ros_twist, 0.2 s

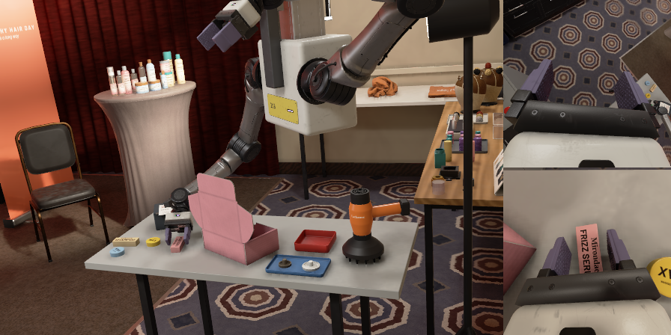R 414 -297 33, 40 72 -57, 88 -48 0, 56. L 415 379 753, 82 0 -57, 0 -100 0, 94. Base. Camera 822 1564 830, -35 -89 -28, -91 39 -11

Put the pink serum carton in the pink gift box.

right_twist: {linear: {x: 0.005, y: 0.008, z: -0.018}, angular: {x: 0.00, y: 0.00, z: 0.00}}
right_gripper: {position: 0.056}
left_twist: {linear: {x: 0.000, y: 0.000, z: 0.000}, angular: {x: 0.00, y: 0.00, z: 0.00}}
left_gripper: {position: 0.094}
cmd_vel: {linear: {x: 0.000, y: 0.000}, angular: {z: 0.00}}
